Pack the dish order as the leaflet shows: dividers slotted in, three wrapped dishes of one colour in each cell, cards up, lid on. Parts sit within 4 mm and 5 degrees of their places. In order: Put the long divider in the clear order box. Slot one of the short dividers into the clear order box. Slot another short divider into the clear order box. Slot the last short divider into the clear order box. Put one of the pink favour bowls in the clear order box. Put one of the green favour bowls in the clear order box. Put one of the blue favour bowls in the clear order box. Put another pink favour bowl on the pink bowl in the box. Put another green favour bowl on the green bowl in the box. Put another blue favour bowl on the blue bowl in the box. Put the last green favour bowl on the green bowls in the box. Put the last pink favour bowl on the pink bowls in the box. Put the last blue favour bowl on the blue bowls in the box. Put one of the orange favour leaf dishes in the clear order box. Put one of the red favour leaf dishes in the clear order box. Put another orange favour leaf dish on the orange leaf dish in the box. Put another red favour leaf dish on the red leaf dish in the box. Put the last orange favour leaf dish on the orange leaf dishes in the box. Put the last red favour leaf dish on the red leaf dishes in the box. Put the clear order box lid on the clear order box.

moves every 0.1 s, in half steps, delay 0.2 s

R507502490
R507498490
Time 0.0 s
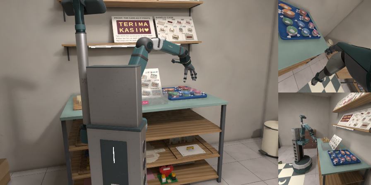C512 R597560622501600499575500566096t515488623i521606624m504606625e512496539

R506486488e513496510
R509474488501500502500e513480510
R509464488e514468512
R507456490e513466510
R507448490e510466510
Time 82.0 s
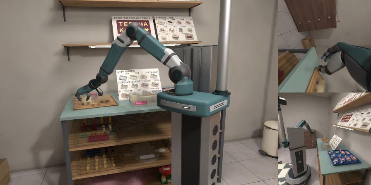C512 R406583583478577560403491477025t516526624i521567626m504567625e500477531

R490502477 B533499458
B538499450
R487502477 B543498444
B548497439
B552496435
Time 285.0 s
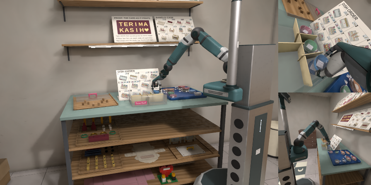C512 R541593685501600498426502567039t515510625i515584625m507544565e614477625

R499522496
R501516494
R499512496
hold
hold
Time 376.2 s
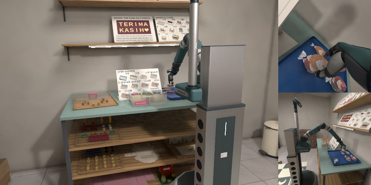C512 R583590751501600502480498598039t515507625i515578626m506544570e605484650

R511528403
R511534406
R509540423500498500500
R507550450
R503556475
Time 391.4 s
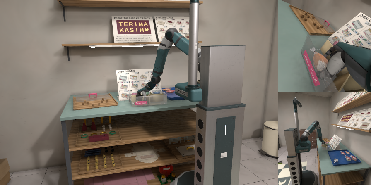C512 R504608654483598494429492570042t514506625i515582625m506544570e565477618

R495496491
R495486491
R495468491
R494450489
R496438488t501503500i500504500m500500502
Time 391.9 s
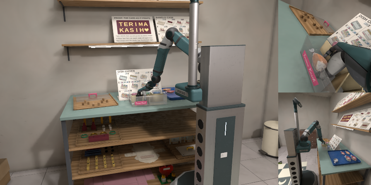C512 R505606654483598495429492570046t513503625i515584625m506544570e566476617

R496432488m500500503
R494436489t501502500m500500503
R494452489m500500502
R494472489t501500500m500500502
R494488489
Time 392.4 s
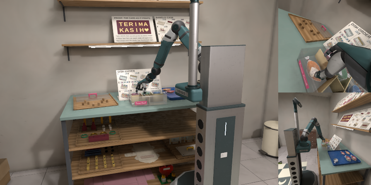C512 R505591654483598495429491570045t514506625i515588625m506544572e575466611

hold
hold
R493502488502500499500t500503500i500496500
R493504488505496496500t501500500i500499500
R495504486507490492500t500503500i500497500m500500498
R493506485510484487500t500508500i500495500m499500500
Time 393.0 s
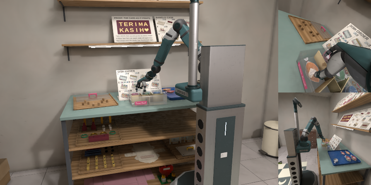C512 R505587654483598495429492570044t515506625i515587625m506544574e577464609

R493508485512478483500t500509500m500500501
R492510483513474480500t500503500i500495500m500500501
R494512482511476481500t500502500i500496500
R495524484509482488500t500499500i500499500
R495538486505490494500t500502500i500497500m500500498
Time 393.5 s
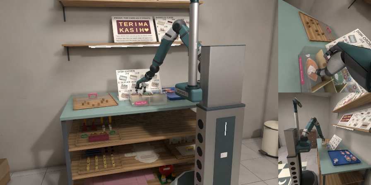C512 R505589654496600501417496556033t515514625i515581626m506544574e576465609

R494548489t500500499i500499500m500500499
R494550489502500499500t500503500i500496500m500500499
R494548489t500502500i500498500m500500501
R496542488t500501500i499500500
R496534488i500502500
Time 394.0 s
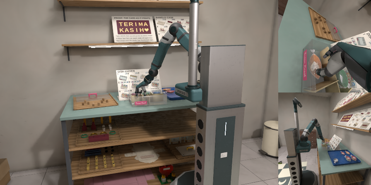C512 R505599653501600505412499548030t515515624i515577626m506544573e570470613

R494524489
hold
R496504488
R496504488
hold
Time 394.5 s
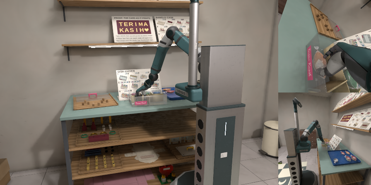C512 R505606653501600505412498548030t515516624i515577625m506544574e566475615

hold
R496504488503498498500
R495504486505494496500
R495504486508488494500
R495504486511484494500
R495504486511484494500
R495504486511486494500t500501501i500499500
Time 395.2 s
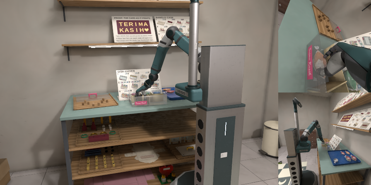C512 R505606653502600508411498545030t515516624i515578625m506544574e566475615

R495502486509488495500
R495498486506492495500
R495482486503496498500i500499500
R495460486
R495438486t500499499
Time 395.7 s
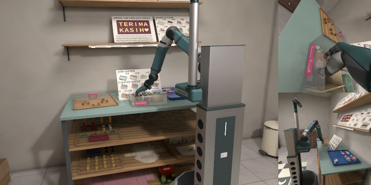C512 R505606653505598517405499532029t515517625i515577625m506544574e566475615

R494426489
R496436488
R496452488
R494474489
hold
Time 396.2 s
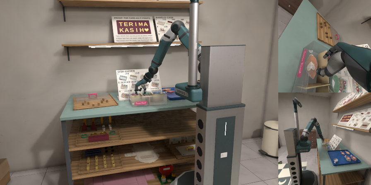C512 R505591653504598518405498532029t515516624i515577625m506544574e574466609

hold
hold
Rt500496500i500505500
Rt500488500i500513500
hold
hold
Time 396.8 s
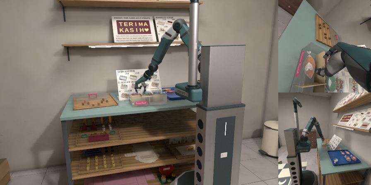C512 R505587653505598517405499532031t515515624i515578625m506544574e576464608

hold
R496500488498506501500
R494502489495512504500
R495502491489518506500
R497504492486526508500
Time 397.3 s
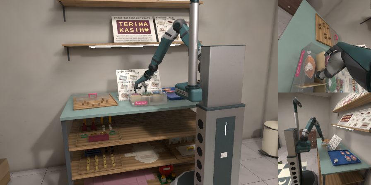C512 R505587653504598517405499532047t515504624i515590625m506544574e576464608

R497504492485528509500
R497504492483528508500
R497512492485524507500
R497522492491518505500
R495534491495510504500
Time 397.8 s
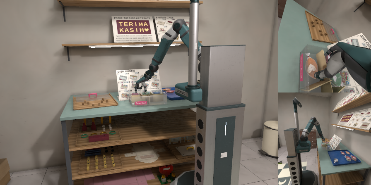C512 R505588653499600502415498553048t515504624i515590625m506544574e576464609

R494546489
R494550489
R494550489
R496548488
R496544488
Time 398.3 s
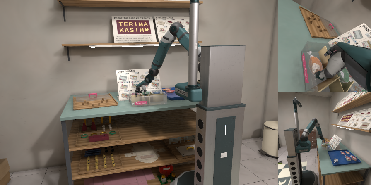C512 R505598654496600497420499560048t515504624i515590625m506544574e571470613

R495536491
R495526491
hold
R496504488
hold
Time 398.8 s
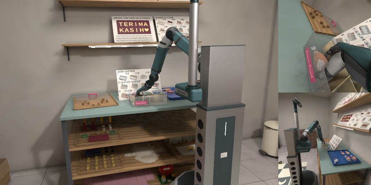C512 R505608654496600497420499560048t515504624i515590625m506544574e565476617

hold
Rt500506500i500496500
Rt500507500i500495500
Ri500495500
Rt500505500i500495500
Rt500501500i500499500
